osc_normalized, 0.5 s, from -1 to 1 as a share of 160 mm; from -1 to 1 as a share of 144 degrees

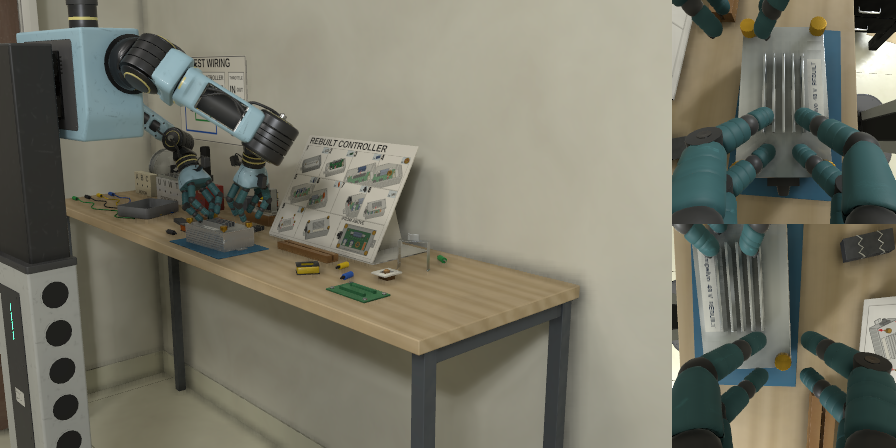R 419 -68 90, 3 29 -96, 100 -3 2, 28, tips 19 -22 131, 19 22 131, -19 22 131, -19 -23 131. L 378 48 77, 0 -57 -82, -100 1 0, 16, tips 18 16 131, 19 -16 131, -19 -15 131, -19 16 131. Base. Camera -717 -1578 461, 68 70 -21, 72 -69 -1

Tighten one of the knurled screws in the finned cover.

[0.026, -0.049, -0.007, -0.104, -0.085, 0.381, 0.51, 0.000, 0.000, 0.000, 0.000, 0.000, 0.000, 0.000, 0.000, 0.000, 0.000, 0.000, 0.000, 0.002, 0.001, -0.001, 0.000, 0.000, 0.000, 0.71, 0.000, 0.000, 0.000, 0.000, 0.000, 0.000, 0.000, -0.008, 0.000, 0.000, 0.006, 0.002, 0.000, 0.000, 0.000]
